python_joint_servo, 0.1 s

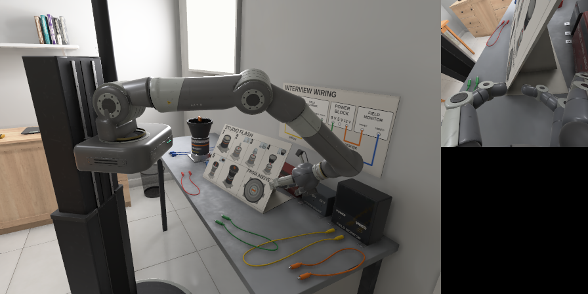R joints 0 79 19 55 -23 111 -69, 557 215 107, -71 39 -58, 64 70 -32, 25, tips 0 -26 158, 30 120 161, 0 23 160, -30 120 161. Torso joints 873. Base. Camera 463 -691 579, -14 93 -33, 99 15 1
arm.servo_j([0.003, 1.374, 0.323, 0.966, -0.396, 1.944, -1.196])
arm.gripper.move(0.025)
arm.move_thumb(0.000, -0.026, 0.158)
arm.move_index(0.030, 0.120, 0.161)
arm.move_middle(0.000, 0.023, 0.160)
arm.move_ring(-0.030, 0.120, 0.161)
torso.move(0.873)
base.move(0.000, 0.000, 0.000)

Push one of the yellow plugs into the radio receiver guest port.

arm.servo_j([0.004, 1.350, 0.330, 1.049, -0.349, 1.855, -1.158])
arm.gripper.move(0.015)
arm.move_thumb(0.000, -0.021, 0.155)
arm.move_index(0.030, 0.122, 0.159)
arm.move_middle(0.000, 0.012, 0.155)
arm.move_ring(-0.030, 0.122, 0.159)
